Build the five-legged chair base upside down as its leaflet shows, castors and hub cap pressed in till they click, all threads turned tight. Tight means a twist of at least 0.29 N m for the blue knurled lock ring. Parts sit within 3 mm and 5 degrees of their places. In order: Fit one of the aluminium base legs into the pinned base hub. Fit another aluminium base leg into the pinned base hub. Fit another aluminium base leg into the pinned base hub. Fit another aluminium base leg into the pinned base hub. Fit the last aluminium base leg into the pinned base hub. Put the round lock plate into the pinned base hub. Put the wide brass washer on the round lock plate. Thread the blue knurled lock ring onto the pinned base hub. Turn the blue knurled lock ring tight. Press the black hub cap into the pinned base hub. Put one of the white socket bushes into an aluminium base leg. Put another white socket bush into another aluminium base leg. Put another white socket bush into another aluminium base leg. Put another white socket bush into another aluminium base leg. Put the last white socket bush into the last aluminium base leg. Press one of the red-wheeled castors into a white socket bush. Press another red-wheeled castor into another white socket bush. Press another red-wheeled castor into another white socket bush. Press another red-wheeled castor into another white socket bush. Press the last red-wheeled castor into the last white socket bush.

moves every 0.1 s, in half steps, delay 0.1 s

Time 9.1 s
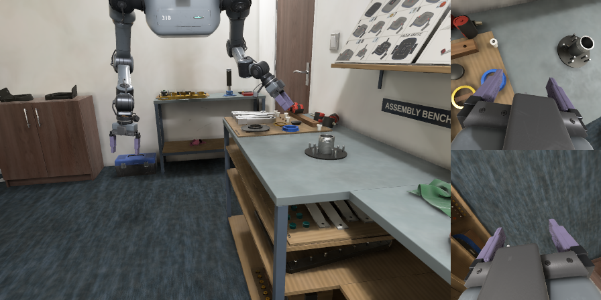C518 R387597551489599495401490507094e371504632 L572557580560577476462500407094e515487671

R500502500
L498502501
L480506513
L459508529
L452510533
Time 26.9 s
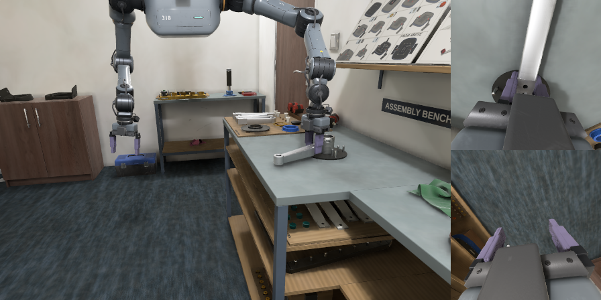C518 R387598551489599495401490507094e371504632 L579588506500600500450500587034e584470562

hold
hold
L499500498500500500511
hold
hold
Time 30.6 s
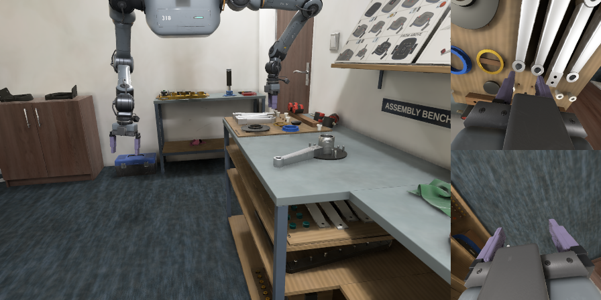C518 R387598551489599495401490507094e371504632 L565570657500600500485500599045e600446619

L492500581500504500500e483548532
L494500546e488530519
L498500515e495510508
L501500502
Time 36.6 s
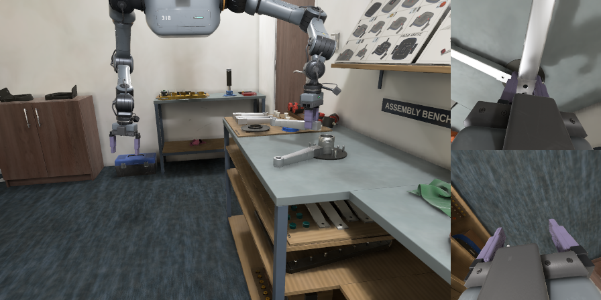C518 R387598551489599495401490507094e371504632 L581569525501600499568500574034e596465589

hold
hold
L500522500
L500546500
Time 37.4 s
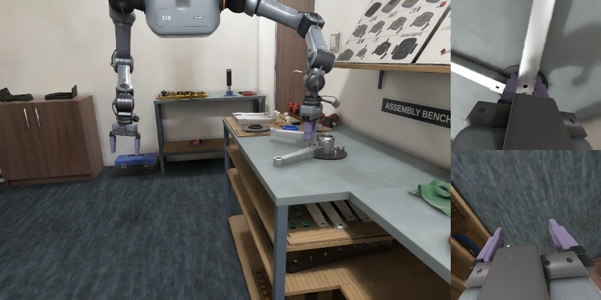C518 R387598551489599495401490507094e371504632 L581581525500600499568500574034e593471587

L503518501
L500522500
L500528500
L500528500
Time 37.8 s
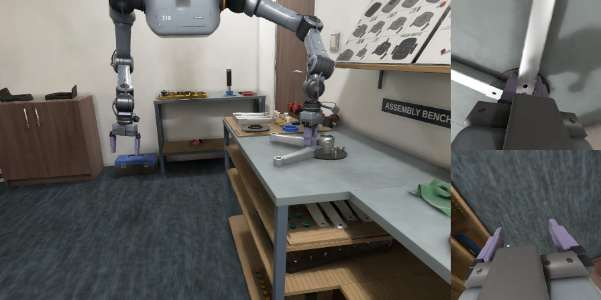C518 R387598551489599495401490507094e371504632 L581587525500600499568500573034e592474586

L500516500
hold
hold
hold
L500500500500500500511
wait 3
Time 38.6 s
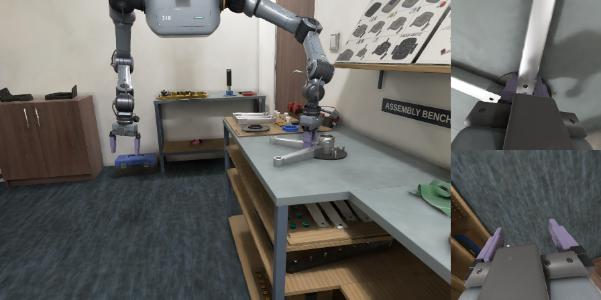C518 R387598551489599495401490507094e371504632 L581590525500600500568500574034e590477585

hold
hold
L501486502
L501462502
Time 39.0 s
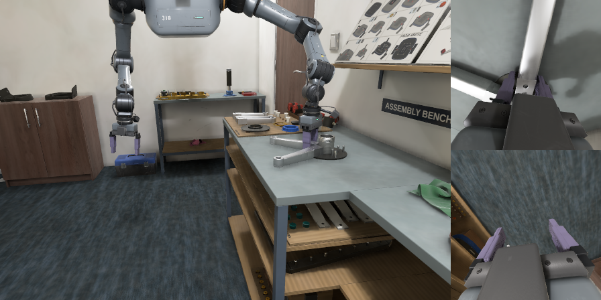C518 R387598551489599495401490507094e371504632 L581590525500600500568500573045e590477585

L498442511500490500500
L487434532500472500500
L475450565500450500500
L462476597501426502500
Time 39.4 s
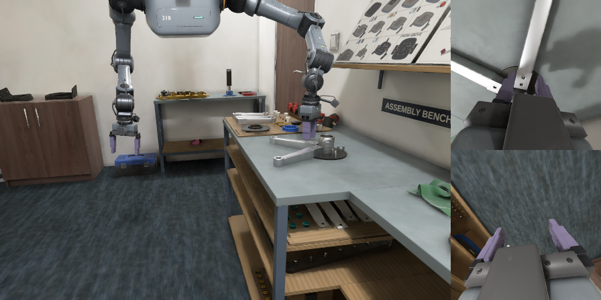C518 R387598551489599495401490507094e371504632 L580578528500600499560501580045e595470590

L453492615501410502500
L451496621501406502500
L453496620499406503500
L455496619499408503500
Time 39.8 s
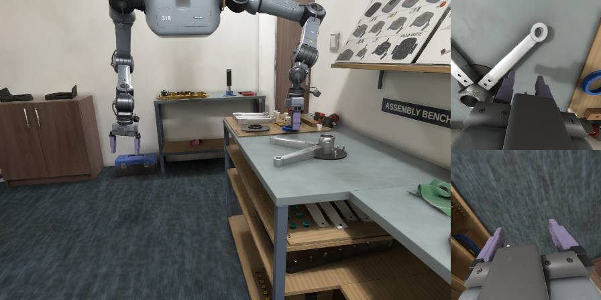C518 R387598551489599495401490507094e371504632 L571575552500600500501500600045e599458603

L452496618501412502500
L452496618501414502500
L452496618500414500500
L453496620500414500500
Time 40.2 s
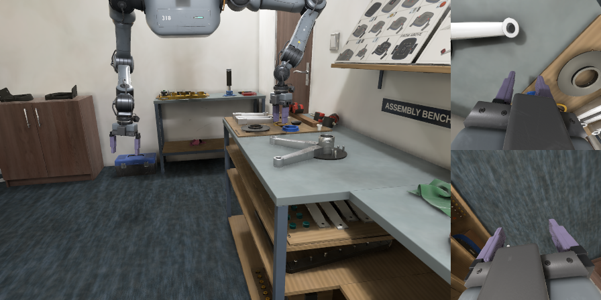C518 R387598551489599495401490507094e371504632 L560574579500600499437500578045e601447610

L453496620501414502500
L452496618501414502500
L454496617498416501500
L454496617498416501500
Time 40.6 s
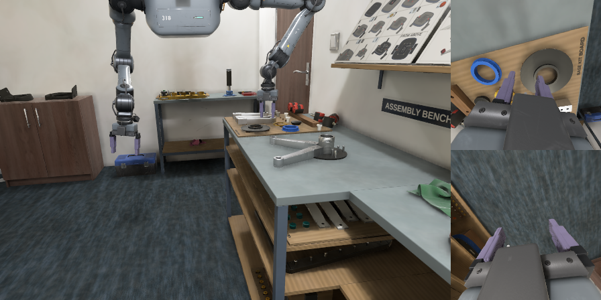C518 R387598551489599495401490507094e371504632 L549573606500600500402500521045e601444613

L454494617500414500500
L454496617500414500500
L454496617500416500500
L454496617499416498500
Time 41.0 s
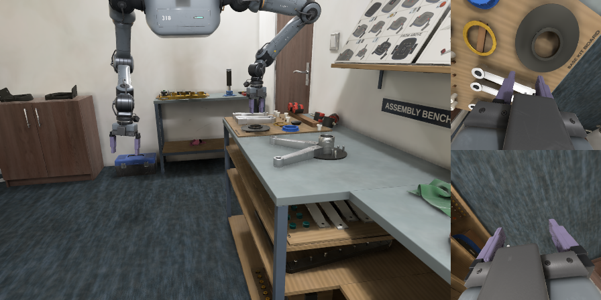C518 R387598551489599495401490507094e371504632 L538572632499600500410499457045e598453621

L454496617499414498500e460562563
L454496617500414500500
L456496613500416500500
L457496611500418500500
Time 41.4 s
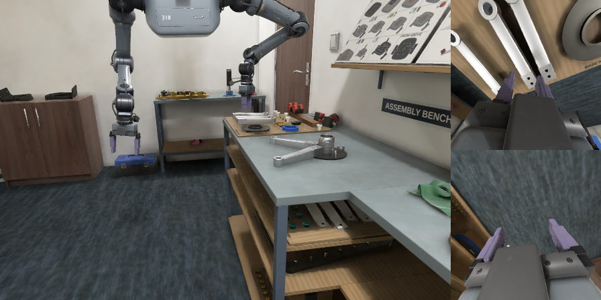C518 R387598551489599495401490507094e371504632 L528570659499600500456500410045e590466635

L461496596500430500500
L471498570500448500500
L484498538500468500500
L494500513
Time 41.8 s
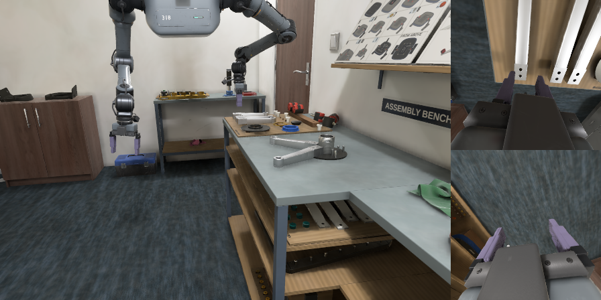C518 R387598551489599495401490507094e371504632 L519570680499600500507500400045e579471649

hold
L502500499
hold
L500512500
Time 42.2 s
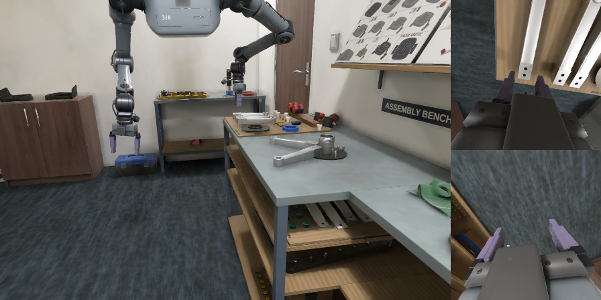C518 R387598551489599495401490507094e371504632 L518570682499600499513500401045e578471650

L500532500
L502546499502500499500
L502552499
L500550500e486526497
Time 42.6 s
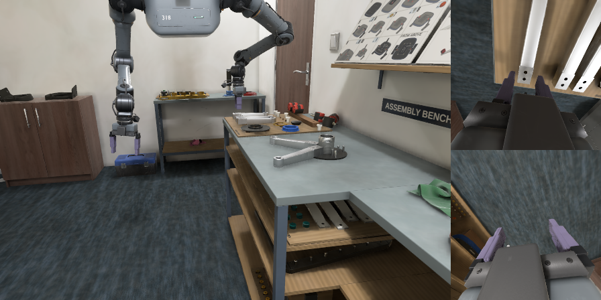C518 R387598551489599495401490507094e371504632 L519576682500600500513500401045e577473650

L500544500e488524496
L500534500500500500500e492518495
L500524500e493512500
L501516502
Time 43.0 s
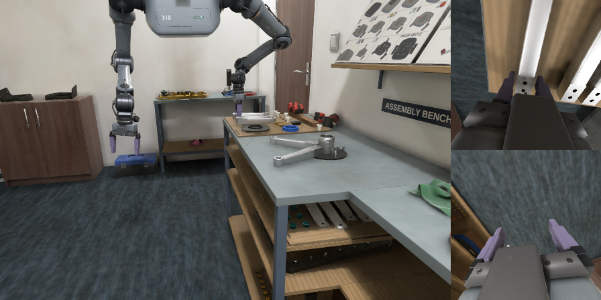C518 R387598551489599495401490507094e371504632 L519586682500600500513500401045e574478649

hold
hold
L499500498500500500460
L500500500500500500460
L500500500500500500460
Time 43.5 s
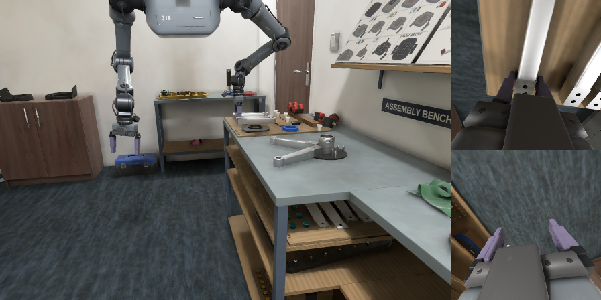C518 R387598551489599495401490507094e371504632 L519588682500600500513500401045e574479650

hold
L500500500500500500463
hold
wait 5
L500474493
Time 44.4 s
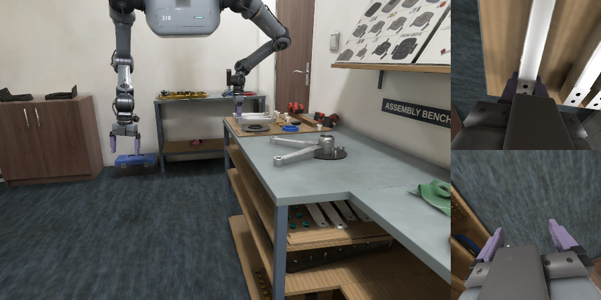C518 R387598551489599495401490507094e371504632 L519587682500600500513500401034e574479650

L502446480500504500500
L506440446500514500500
L508448408499520498500
L509458380499524498500
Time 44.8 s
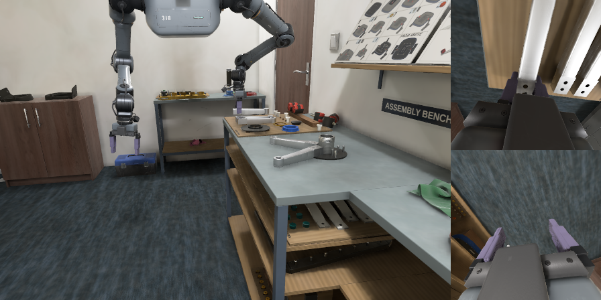C518 R387598551489599495401490507094e371504632 L519579676499600500508500400034e579474647

L512466377500526500500e543476444
L519472377500528500500
L524474378500528500500
L527478379499528498500
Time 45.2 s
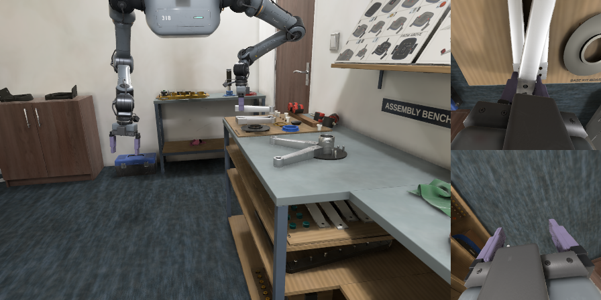C518 R387598551489599495401490507094e371504632 L522571649499600500487500401034e589468635

L530482379499526498500
L533486384500524500500
L535490390500524500500
L536494396500524500500
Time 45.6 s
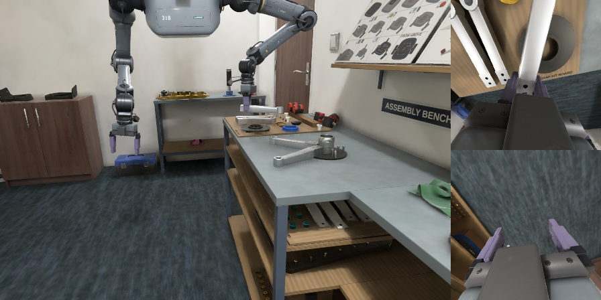C518 R387598551489599495401490507094e371504632 L528566622499600500467500406034e597457622

L538496403499522498500
L542498402499522498500
L547498394500524500500
L550498385502526499500
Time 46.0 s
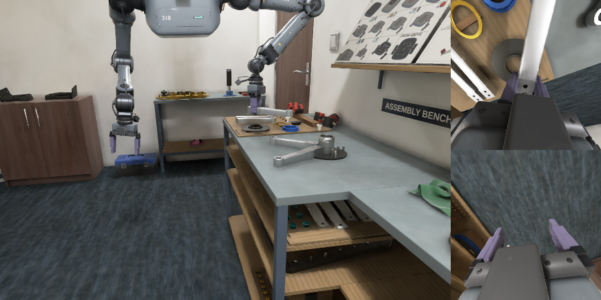C518 R387598551489599495401490507094e371504632 L537566600499600500451499413034e601448613

L553500381501526497500
L551500382501526497500
L552500384501526497500
L552498384499526498500
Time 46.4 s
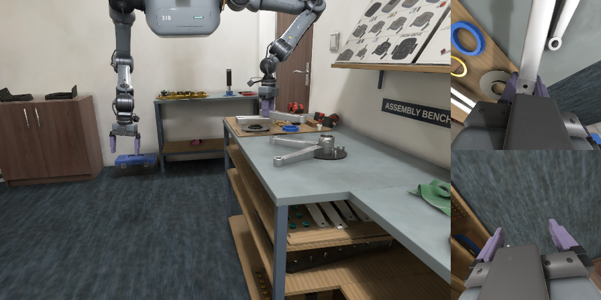C518 R387598551489599495401490507094e371504632 L548566574499600501435500424034e601452608

L554500383499526498500
L556500384499528498500e489540457
L559500387499528498500e488536451
L564502388498526497500
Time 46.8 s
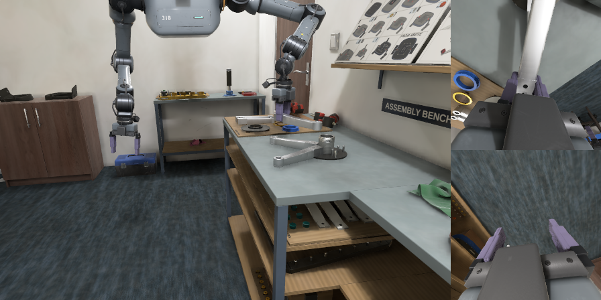C518 R387598551489599495401490507094e371504632 L560566548499600501420500440034e598461600

L568504391498526497500
L572502393497526499500
L576504395497526499500
L578504399498524497500
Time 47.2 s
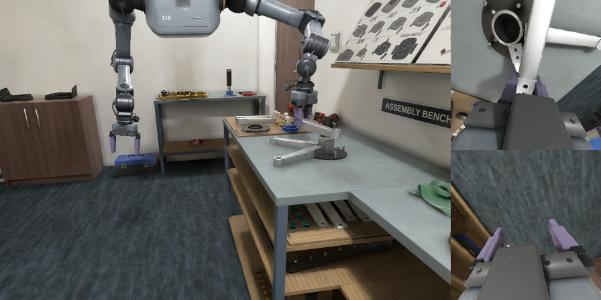C518 R387598551489599495401490507094e371504632 L575567523499600501409500458034e594470587

L578506406498524497500
L573506418499522498500
L558504439499516498500
L541502460498510497500
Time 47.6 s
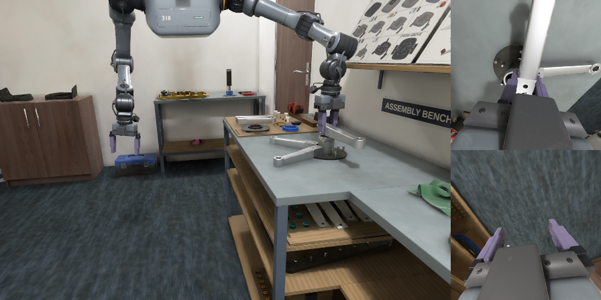C518 R387598551489599495401490507094e371504632 L592568503499600502403499475034e587473569

L521502482
hold
L503500501497500499500
hold
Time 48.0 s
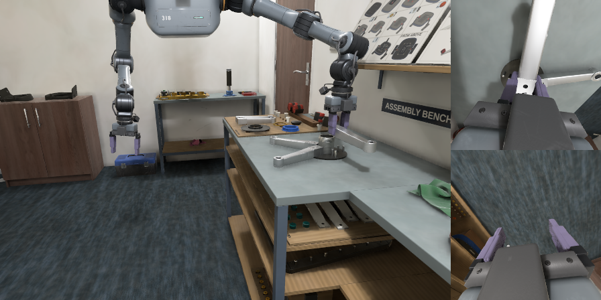C518 R387598551489599495401490507094e371504632 L597569498500600501402500480034e584473563

hold
L499522498
L500546500
L498556501
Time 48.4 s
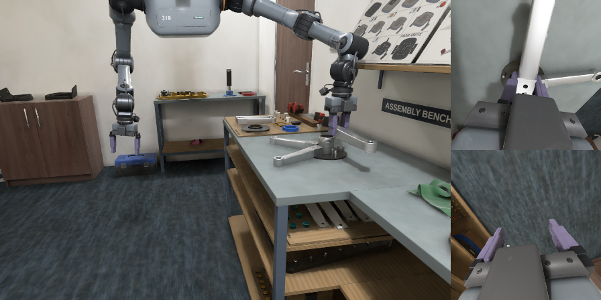C518 R387598551489599495401490507094e371504632 L597571497500600501402500480034e583474563

L501552497
L503538498
L502524499
L502518499
